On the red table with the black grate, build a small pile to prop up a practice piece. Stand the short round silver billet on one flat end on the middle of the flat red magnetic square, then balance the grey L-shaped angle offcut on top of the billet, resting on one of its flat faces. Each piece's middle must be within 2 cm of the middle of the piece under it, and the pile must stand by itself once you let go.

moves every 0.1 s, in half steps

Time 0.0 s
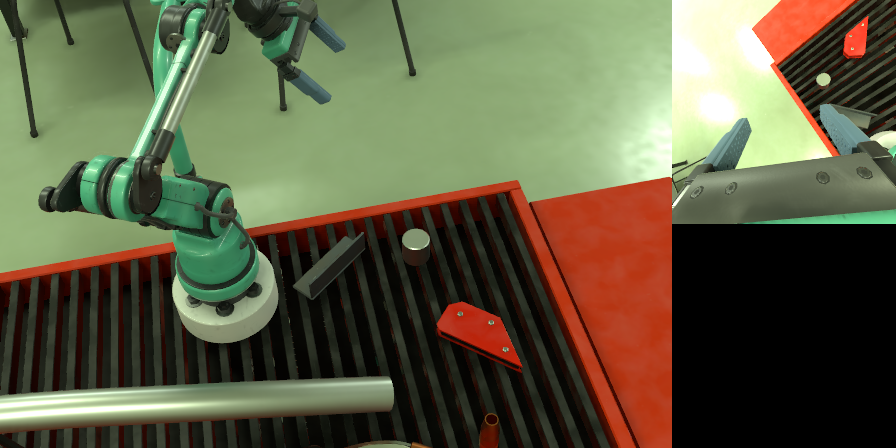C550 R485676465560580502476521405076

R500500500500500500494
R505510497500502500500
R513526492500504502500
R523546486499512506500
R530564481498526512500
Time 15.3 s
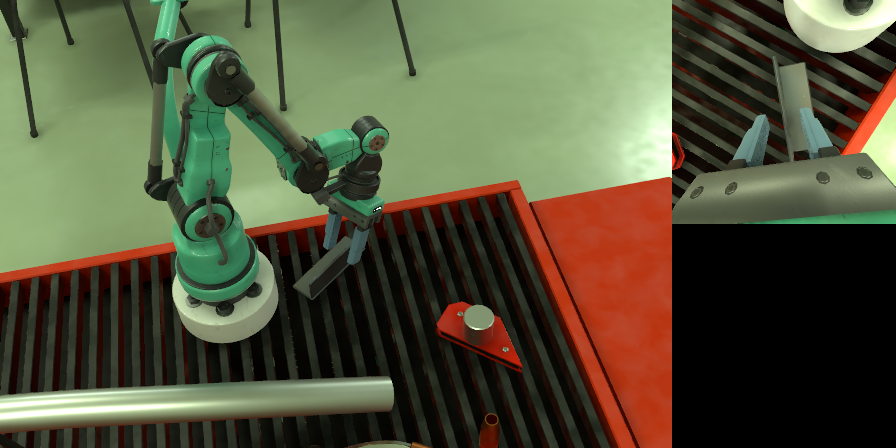C550 R483734435473592470425500566034

R491528490
R495520493
R497510495
hold
R500500500
R500500500500500500466
hold
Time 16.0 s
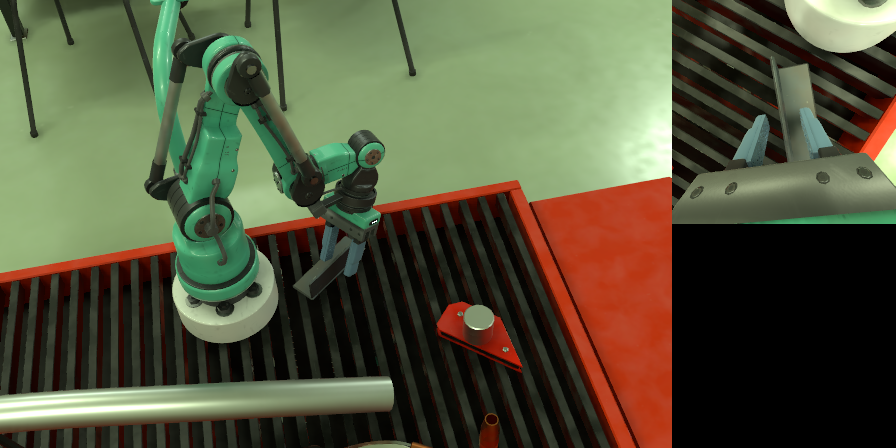C550 R482739433473592470425500566034

hold
hold
hold
hold
hold
hold
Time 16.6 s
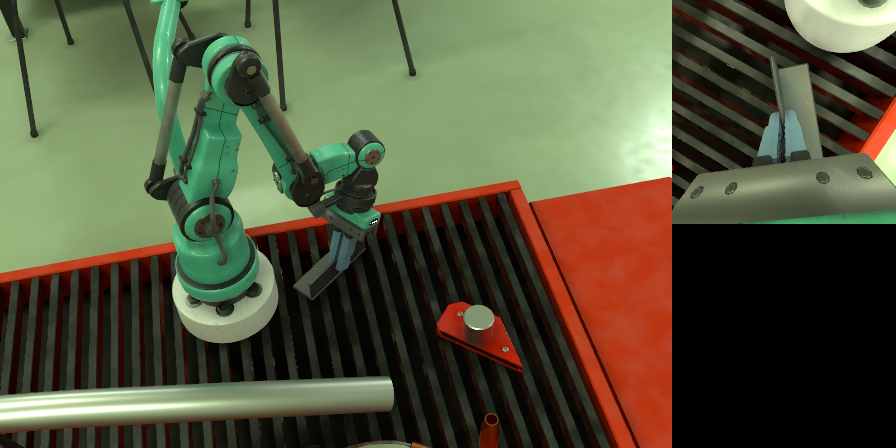C550 R482739433473592470425500566004

R505486505
R511470510
R519454509498494500500
R530442505498486500500
R539444494500470500500
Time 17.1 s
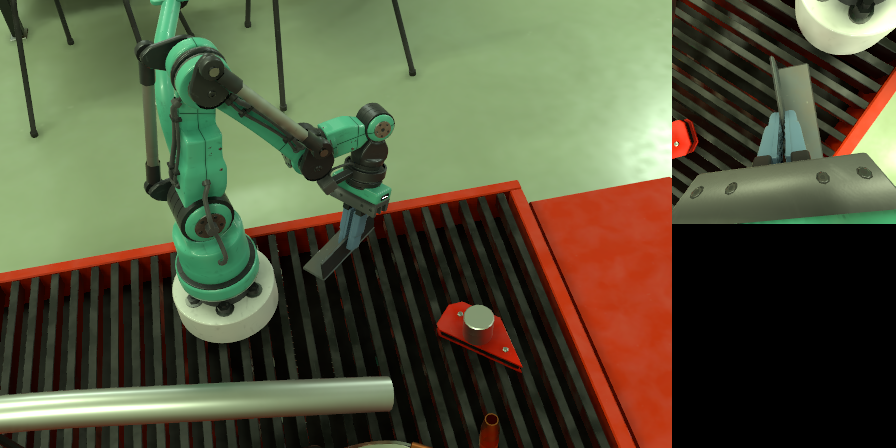C550 R486729435475591468421500562004

R545454483500452500500
R547464475500442500500
R545472471500440500500
R548476469500438500500
R548480469500438500500
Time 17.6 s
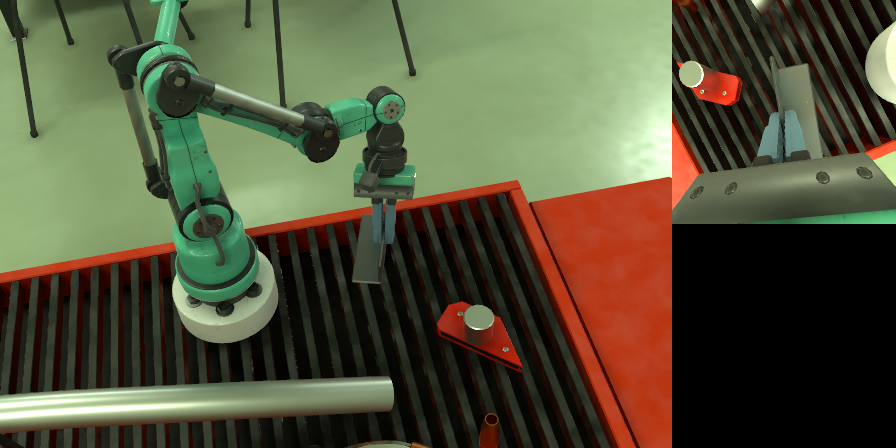C550 R500719427497592460400500508004

R546484467498440500500
R546488467498438500500
R546490467500440500500
R548490465500438500500
R546494467500438500500
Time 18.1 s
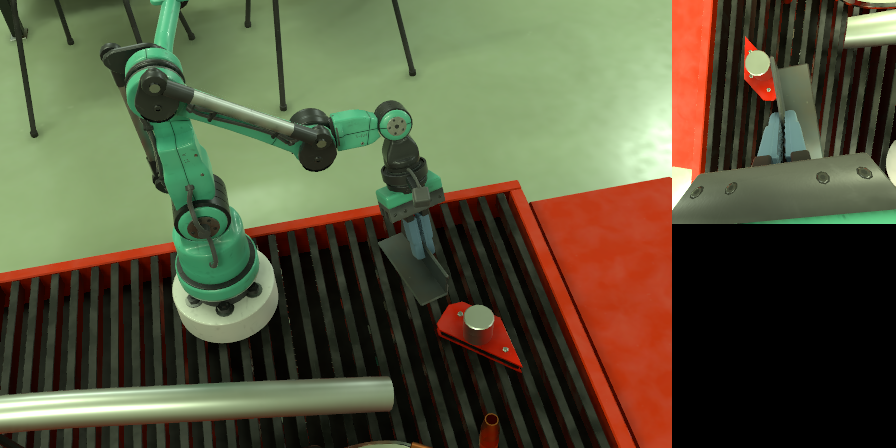C550 R513716418519591465412500452004

R544496469500440500500
R546498467500442500500
R546502465500446500500
R547506463500458500500
R544512465498472498500
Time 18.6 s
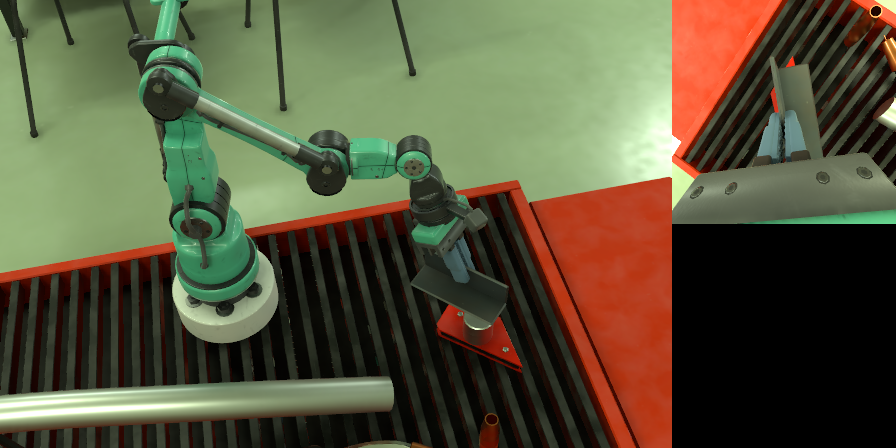C550 R524717409533592477442500419004

R533516473498486498500
R521518481500496500500
R511512492
R502502498
hold
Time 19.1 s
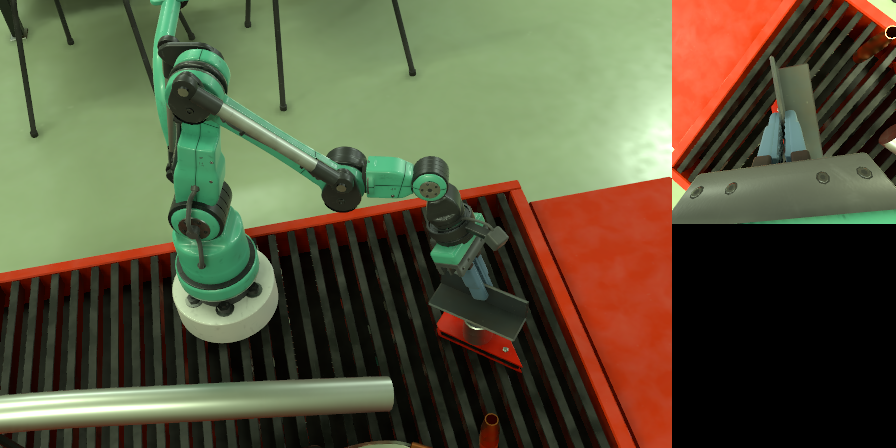C550 R529720405535591479447500415004

hold
R500506500
R500512500
R500512500
R500512500
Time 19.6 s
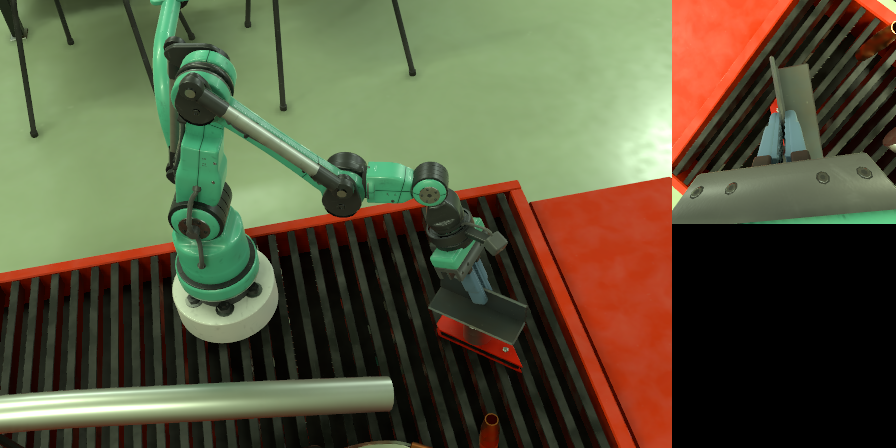C550 R529723405535591479447500415004

R500510500
R500508500
R500506500
R500506500
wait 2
R500498500
hold
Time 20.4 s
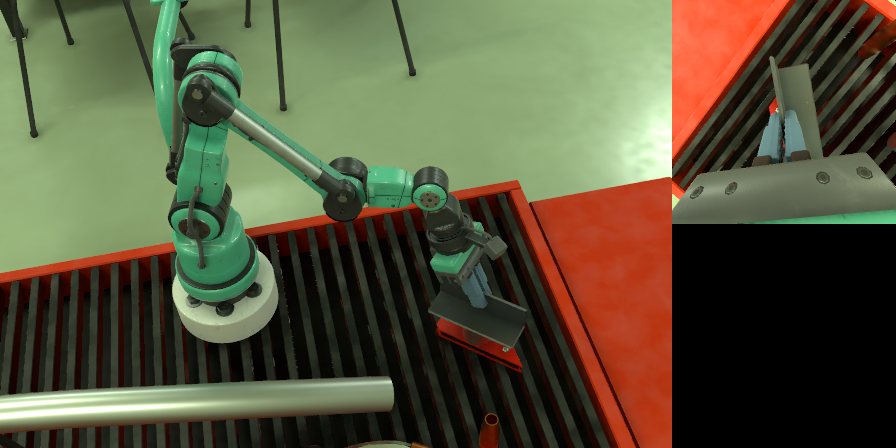C550 R529725405534591479447500415004

hold
hold
R500500500500500500522
hold
hold
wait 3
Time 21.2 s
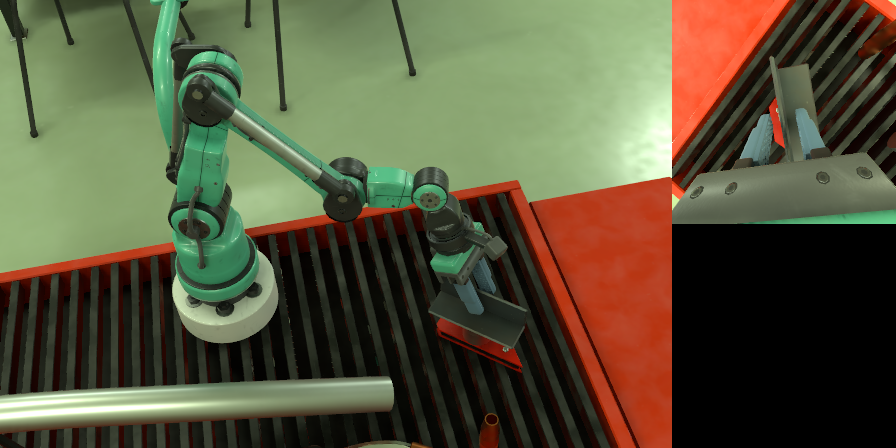C550 R529725405534591479447500415026

R500500500500500500508
R495490503
R489474506500500500540
R484456510500500500540
R480440513500500500522
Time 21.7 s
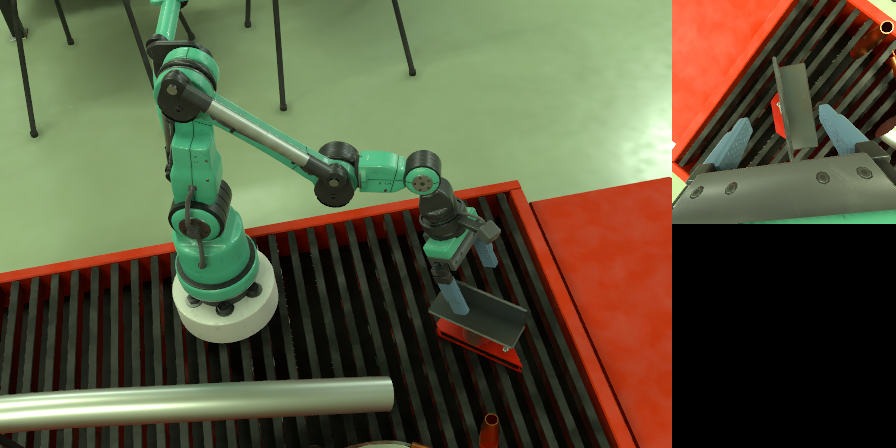C550 R527717407534591479447500415076

R480436513
R482440511
R484450510
R489462506
R495478503
